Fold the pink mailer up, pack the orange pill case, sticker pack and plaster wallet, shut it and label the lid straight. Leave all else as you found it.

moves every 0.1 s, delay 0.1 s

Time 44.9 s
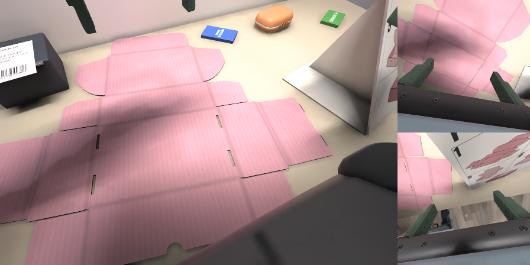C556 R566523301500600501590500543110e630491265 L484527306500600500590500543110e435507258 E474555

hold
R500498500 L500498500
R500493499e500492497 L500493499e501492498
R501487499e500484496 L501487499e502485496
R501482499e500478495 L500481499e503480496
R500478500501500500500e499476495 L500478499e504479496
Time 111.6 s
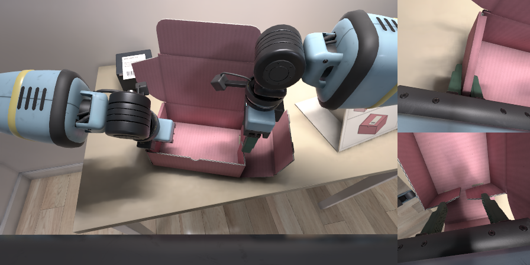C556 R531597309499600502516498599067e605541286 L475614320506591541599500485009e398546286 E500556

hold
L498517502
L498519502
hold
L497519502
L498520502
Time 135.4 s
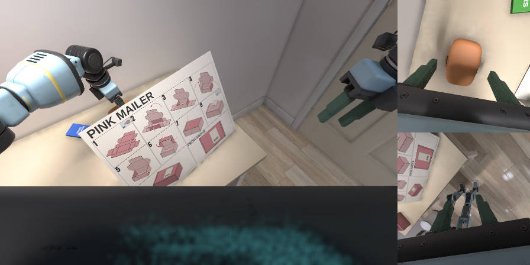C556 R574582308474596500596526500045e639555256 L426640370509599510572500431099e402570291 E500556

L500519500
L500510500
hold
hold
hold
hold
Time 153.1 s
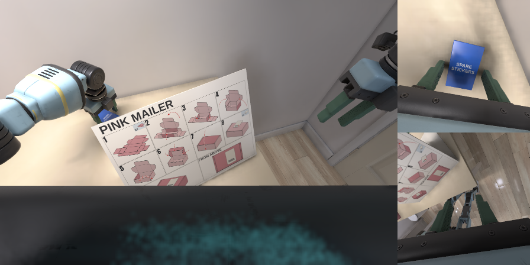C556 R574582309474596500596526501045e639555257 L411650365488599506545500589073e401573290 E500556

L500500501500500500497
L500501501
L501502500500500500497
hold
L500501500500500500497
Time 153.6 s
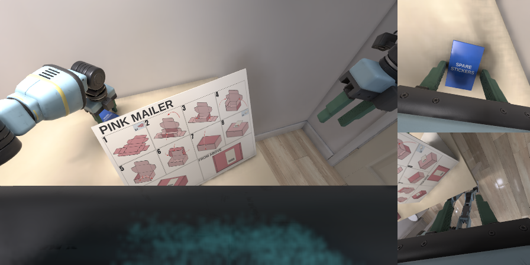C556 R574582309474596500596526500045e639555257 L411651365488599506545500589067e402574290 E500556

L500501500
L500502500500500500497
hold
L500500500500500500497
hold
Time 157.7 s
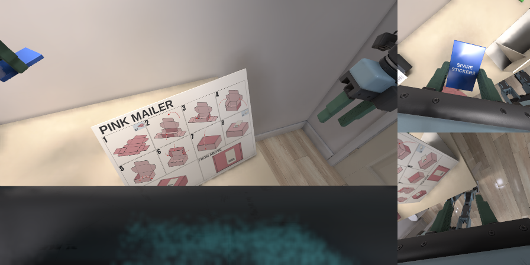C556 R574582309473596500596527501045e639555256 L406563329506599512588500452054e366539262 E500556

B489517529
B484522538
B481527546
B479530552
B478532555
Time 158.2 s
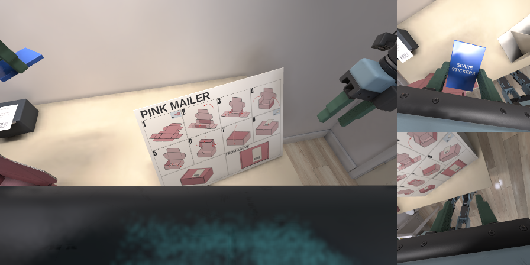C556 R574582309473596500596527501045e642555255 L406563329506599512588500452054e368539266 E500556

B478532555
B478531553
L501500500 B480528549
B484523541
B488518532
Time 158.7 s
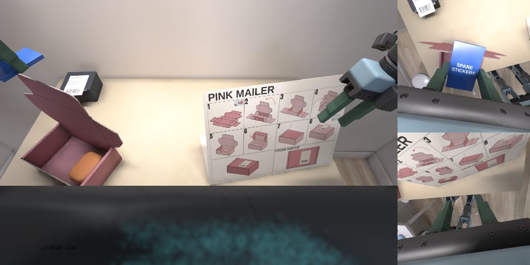C556 R574582309474596500596526500045e642555256 L406563330507599513588500452054e368539266 E500556

B492512521
B496505510
hold
hold
hold
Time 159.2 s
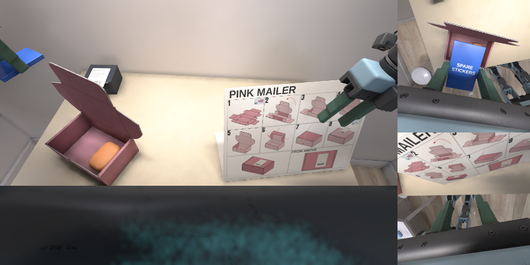C556 R574582309474596500596526500045e639555257 L406563330507599513588500452054e365539262 E500556

hold
hold
hold
hold
L499515501
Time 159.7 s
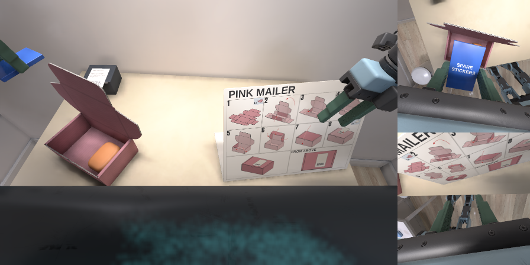C556 R574582309474596500596526500045e639555257 L406563330506599512588500452054e366539263 E500556

L497532501
L496547501
L496555501
L496559501
L496559501
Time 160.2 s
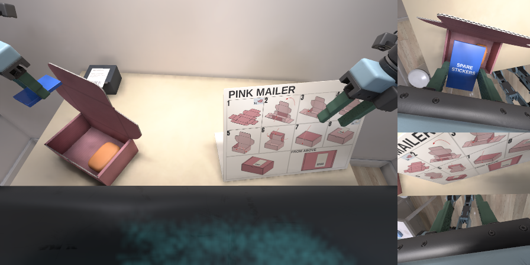C556 R574582309473596500596527500045e639555257 L404585330506599512588500452054e364545259 E500556

L495559502e498513494
L495559502500500499500e500512497
L496557501
L497554500
L499551500
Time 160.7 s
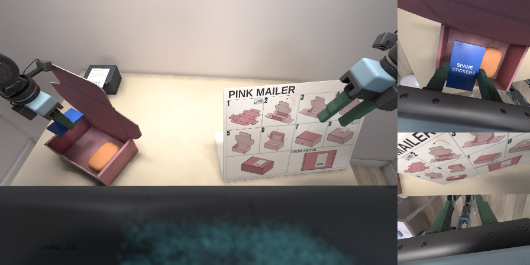C556 R574582309474596500596526501045e639555257 L402617331507599512588500452054e363553256 E500556

L500547500
L500546500
L500545500
L500536500
L500525500
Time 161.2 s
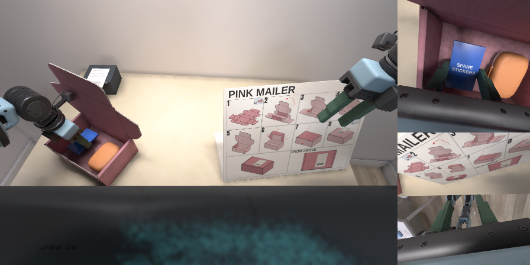C556 R574582309474596500596526500045e639555257 L402643331507599512588500452054e366563259 E500556

L500517500e503504504
L501513499
L500506500
hold
hold
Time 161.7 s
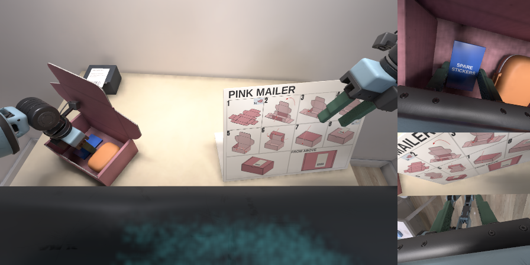C556 R574582308473596500596527501045e639555257 L402650331507599512588500452054e368566260 E500556

hold
L500501500500500500513
hold
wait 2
L500491500
L499477499
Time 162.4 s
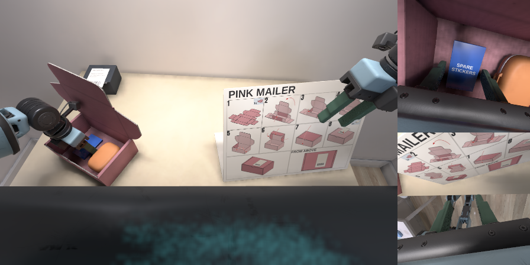C556 R574582308474596500596526500045e639555256 L402651331507599512588500452067e368566260 E500556

L499461498
L499449497
L498443497
L497442497500499500500
L496441497500497500500
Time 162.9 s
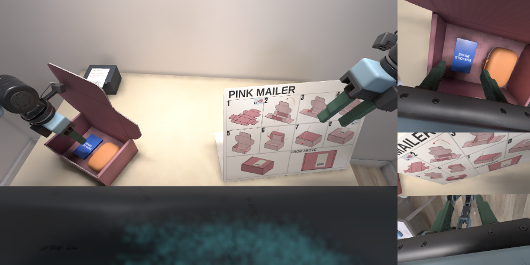C556 R574582308473596500596527501045e639555257 L401628330507599513588500452067e364557256 E500556

L495441497500495500500e494479493
L495442501500493500500
L495443507501493500500
L496445513501492500500
L498446520501491499500
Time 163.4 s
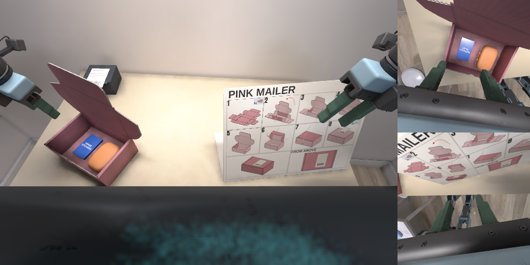C556 R574582308473596500596527500045e639555257 L398596330506599515592501461067e361548253 E500556

L501450528501491499500
L503456536501491500500
L508468544501489500500e525486540
L515483549502488500500
L517497546502490501500
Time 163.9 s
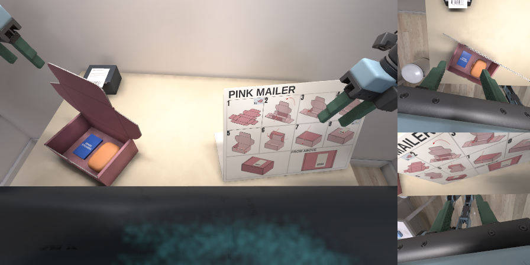C556 R574582309474596500596526501045e639555257 L400571347504598517598499479067e370541270 E500556

L517510537502492500500
L512512524502494500500
L505508510
hold
hold
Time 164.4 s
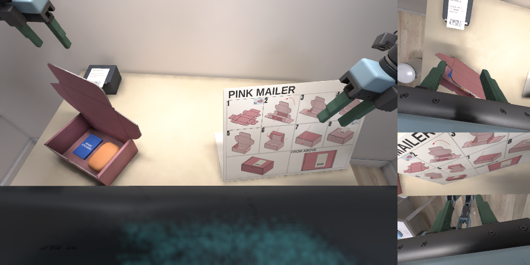C556 R574582309474596500596526501045e639555256 L407573363502598520600500492067e381541283 E500556

hold
B500500498
B501500492
B502500482
B502500473
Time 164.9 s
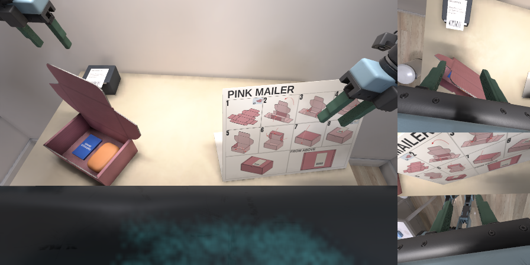C556 R574582309474596500596526500045e639555257 L407573363502598520600500492067e381541283 E500556

B503499465
B504499456
B504499448
B505500442
B505500436
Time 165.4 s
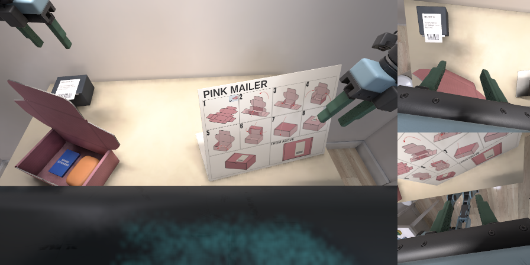C556 R574582309474596500596526500045e639555256 L407573363502598520600500492067e381541283 E500556

B506499431
B506499427
B506499423
B506499421
B507499420
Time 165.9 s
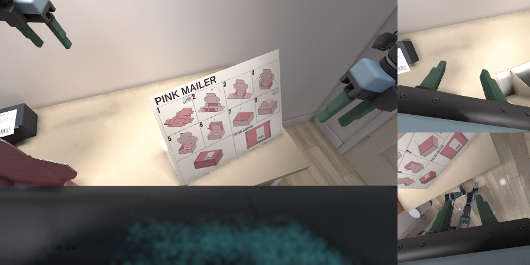C556 R574582309473596500596527500045e639555256 L407573363502598520600500492067e381541283 E500556

B507499421
B507499422
B506499423
B506499426
B506499430
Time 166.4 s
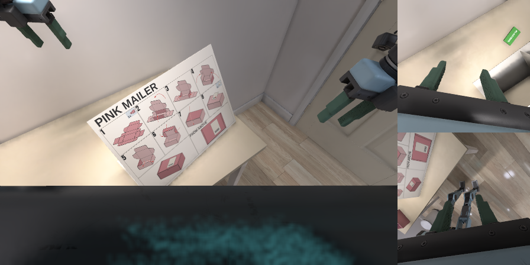C556 R574582309473596500596527500045e639555256 L407573363502598520600500492067e381541283 E500556

B505499436
B505499442
B505499449
B504500456
B503500464
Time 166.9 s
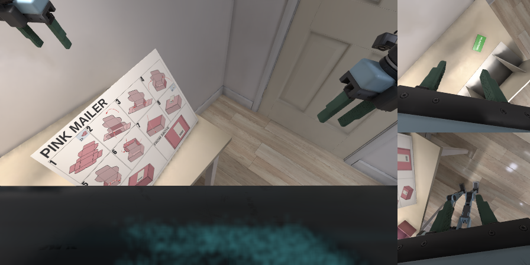C556 R574582309473596500596527501045e639555257 L407573363501598520600500492067e381541283 E500556

B502500472
B501500482
B500500491
hold
hold
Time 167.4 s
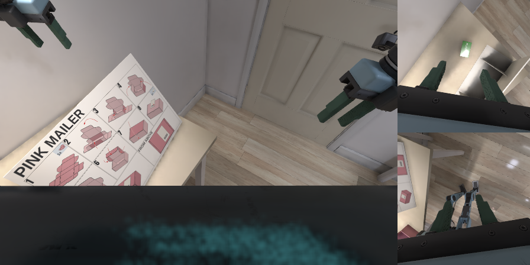C556 R574582309473596500596527501045e639555257 L407573363501598520600500492067e381541283 E500556

hold
hold
hold
Le499496499
Le498489498
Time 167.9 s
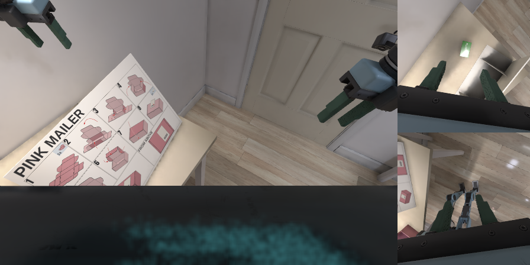C556 R574582309474596500596526500045e639555257 L407573363502598520600500492067e381541283 E500556

Le498485497
Le498484497
Le499484497
Le499485497
Le500484497
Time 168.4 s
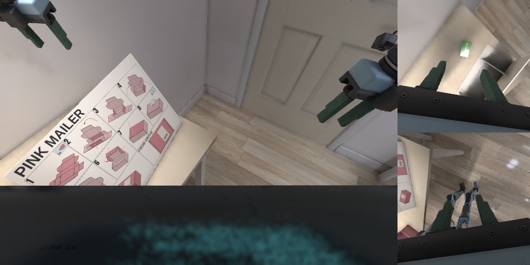C556 R574582309473596500596526501045e639556257 L407573364501598520600500492067e380534281 E500556

Le500485498
Le501483498
Le502485498
Le503484498
hold
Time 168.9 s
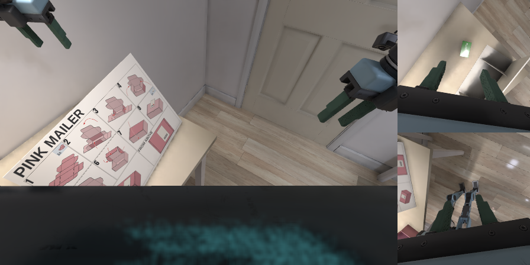C556 R574582309474596500596526501045e639556257 L407572364502598520600500492067e381525280 E500556

hold
L500500500
hold
hold
L501516501
L503533503e500510503
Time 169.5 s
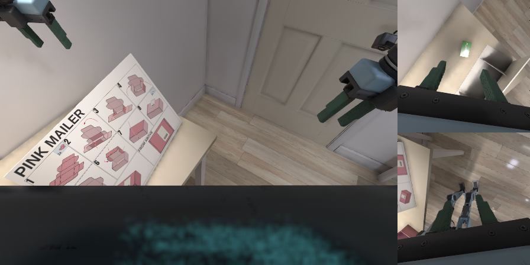C556 R574582309473596500596527501045e639555257 L407573364502598521600500492067e381523280 E500556

L504549504500499500500e501516506
L506556505e503521508
L506561504500499500500e505524509
L506561504e507525510
L506562504e509527511
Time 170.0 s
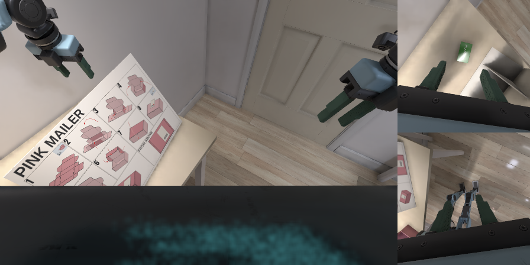C556 R574582309474596500596526501045e639555257 L409602366501598520600500493067e382532283 E500556

L506559505501499500500e511527511
L505549504e512524509
L503538503e510519506
L502521501
hold
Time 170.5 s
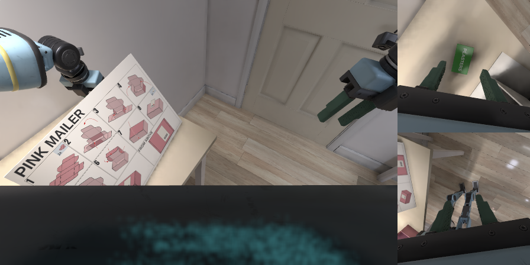C556 R574582309474596500596526501045e639555257 L412629368501598521600500494067e388546289 E500556

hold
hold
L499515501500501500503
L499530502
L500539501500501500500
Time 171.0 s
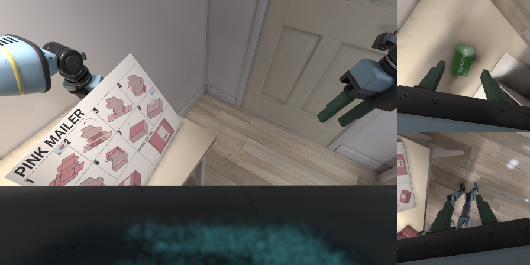C556 R574582309474596500596526501045e639555257 L412634368501598521600500493070e389548289 E500556

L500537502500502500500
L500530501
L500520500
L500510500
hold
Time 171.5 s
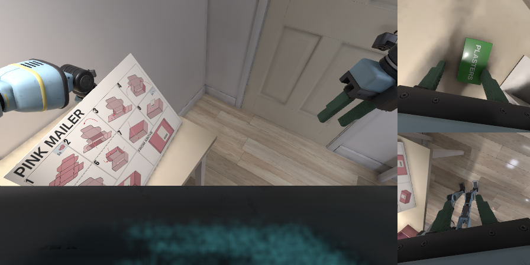C556 R574582309474596500596526501045e639555257 L412649369501598521600500491070e395560291 E500556

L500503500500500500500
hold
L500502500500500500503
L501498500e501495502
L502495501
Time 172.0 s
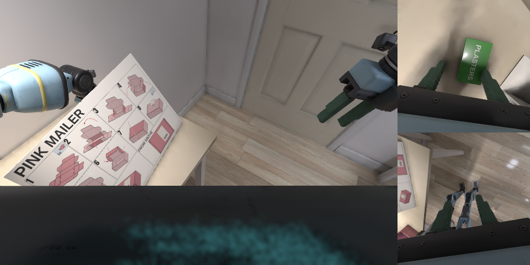C556 R574582309473596500596527500045e639555257 L411649369503598521600499491073e395560291 E500556

L507494505500500501500
L511498506
L508504505
L503508502
L501506500
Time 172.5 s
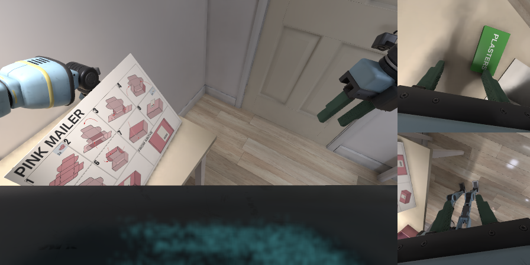C556 R574582309473596500596527501045e639555257 L415649371502598520600500491073e398559293 E500556

hold
hold
hold
L500496501500500500529
L502491503
L507491511502501500500
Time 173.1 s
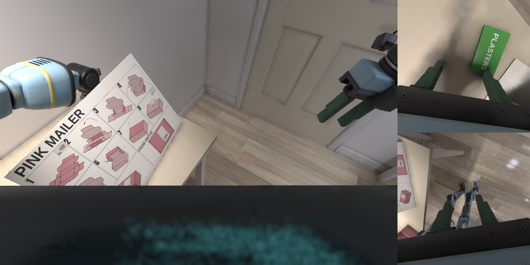C556 R574582309473596500596527500045e639555257 L415649371502598521600500491084e399560293 E500556

L513496517504501500500
L514500517503501500500
L511500515503501500500
L506500508
hold
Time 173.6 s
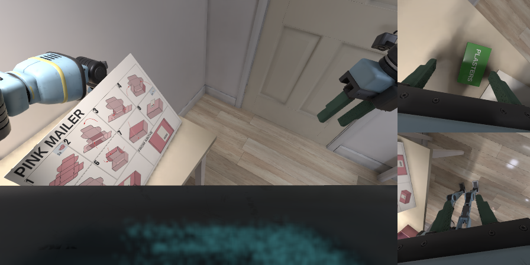C556 R574582309474596500596526500045e639555257 L421647379503597526599500489102e405561296 E500556

hold
hold
L500508500
L500514499
L501511499
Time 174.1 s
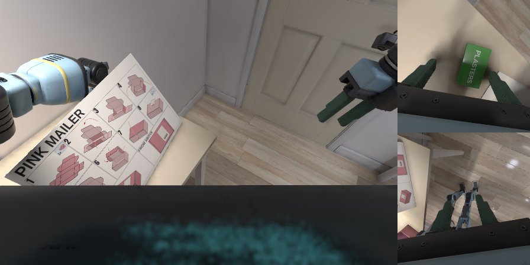C556 R574582309474596500596526501045e639555257 L421649379503597526599500490102e407562296 E500556

hold
hold
hold
L500501500500500500497
hold
L500501500500500500497
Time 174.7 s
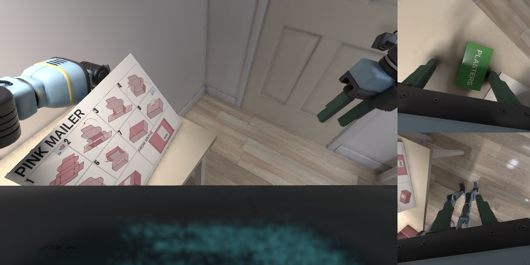C556 R574582309474596500596526501045e639555257 L421651379503597526599500489099e408564296 E500556

L500500500500500500497
hold
L500500500500500500497
hold
L499501500500500500497
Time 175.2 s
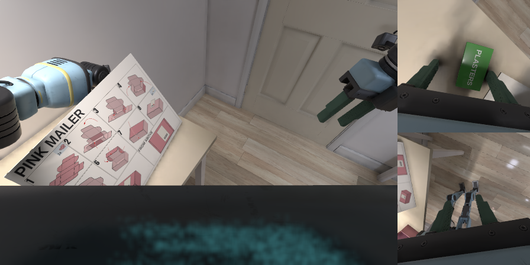C556 R574582309474596500596526501045e639555257 L422651379503597526599500489093e408565296 E500556

hold
L500500500500500500497
hold
L500500500500500500497
hold
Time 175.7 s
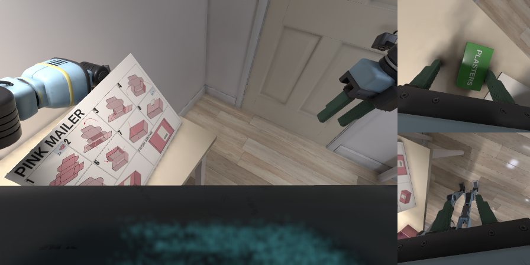C556 R574582309474596500596526501045e639555257 L421651379503597526599500489084e408565296 E500556

L500500500500500500497
hold
L500500500500500500497
hold
L500500500500500500497
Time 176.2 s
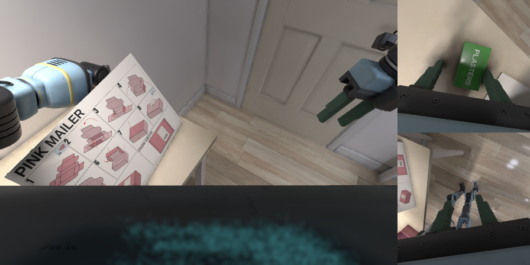C556 R574582309474596500596526501045e639555257 L421651379503597526599500489078e408565296 E500556

hold
L500500500500500500497
hold
L500500500500500500497
hold
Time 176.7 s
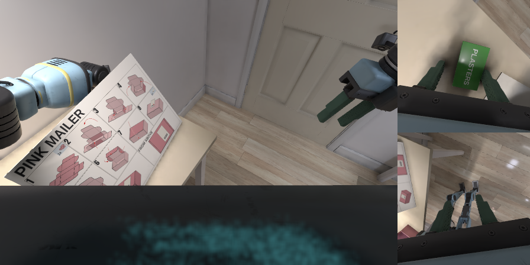C556 R574582309473596500596526501045e639555257 L421651379503597526599500489069e408565296 E500556

L500500500500500500497
hold
L500500500500500500497
hold
L500500500500500500497
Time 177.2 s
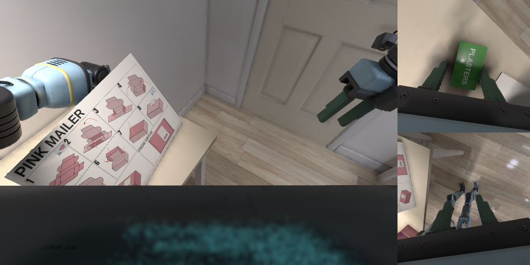C556 R574582309474596500596526501045e639555257 L421651379503597526599500489063e408565296 E500556

hold
L500500500500500500497
hold
L500500500500500500497
hold
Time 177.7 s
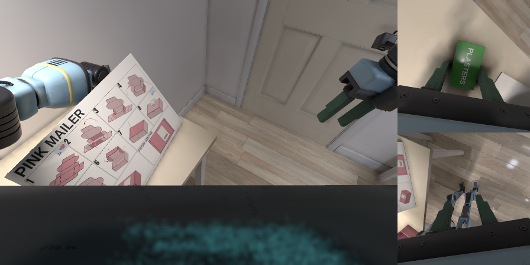C556 R574582309474596500596526501045e639555257 L421651379503597526599500489054e408565296 E500556

L500500500500500500497
hold
L500500500500500500497
hold
L500500500500500500497
hold
L500499500500500500497
L500486500
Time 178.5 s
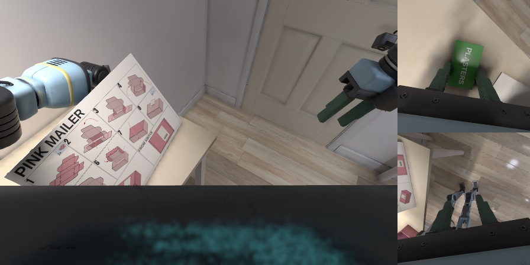C556 R574582309474596500596526501045e639555257 L421651379503597526599500489049e408565296 E500556

L500466500e484473500
L499451499e479464499
L497446497e479465496
L494447495e478468492
L490446492500501500500e476468489
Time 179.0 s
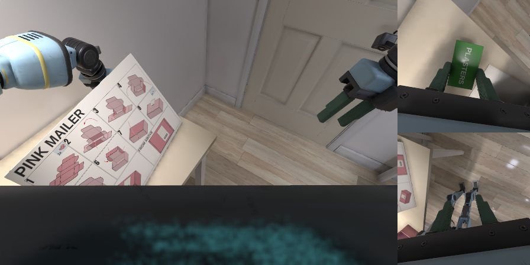C556 R574582309473596500596527501045e639555257 L421629378503596526599500489049e399551295 E500556

L491448487e476470486
L496446486499501500500e480470486
L502446485499501500500e484472486
L506447484e487474487
L508446485500501500500e490474487
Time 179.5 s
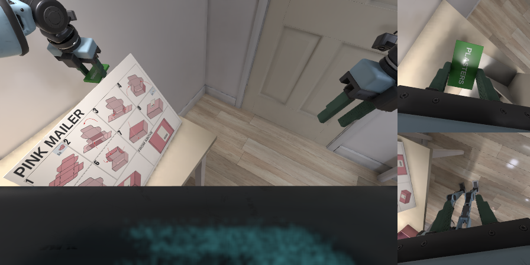C556 R574582308473596500596527500045e639555257 L419599370503597526599500488049e388534288 E500556

L508447485e493476489
L505451488500501500500e496479491
L502460491e498483493
L500473495499501500500
L499490498499501500500
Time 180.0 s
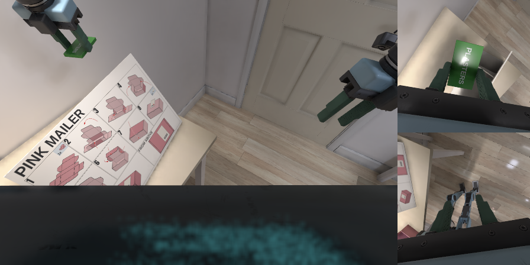C556 R574582309473596500596527501045e639555257 L421574364504596526599500486049e384522282 E500556

hold
hold
hold
B499501502
B496504506
B492508512
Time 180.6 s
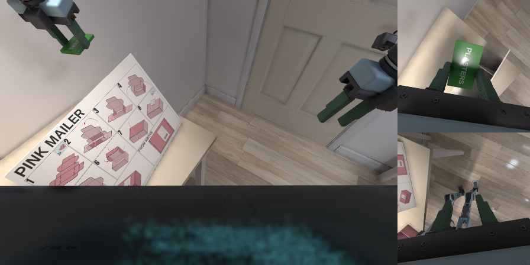C556 R574582309473596500596527501045e639555257 L421573364504597526599500485049e384521281 E500556

B488512518
B484515524
B480519530
B476522535
B473525540
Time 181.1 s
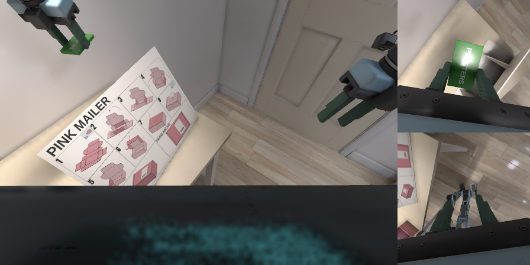C556 R574582309473596500596527501045e639555256 L421573364504597525599500486049e383521281 E500556

B470527545
B467530549
B465532552
B463533554
B462534556
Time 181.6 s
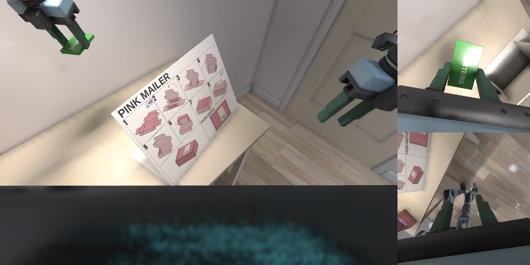C556 R574582309473596500596527501045e639555256 L421573364504597525599500486049e384521281 E500556

B461535558
B460535559
B460535558
B461535557
B462534556
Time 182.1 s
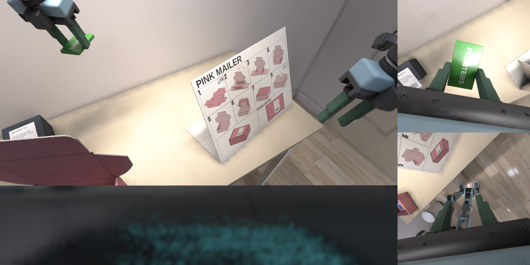C556 R574582309474596500596526500045e639555257 L421573364504597526599500485049e384521281 E500556

B463533554
B465532551
B468530548
B471527544
B474524539
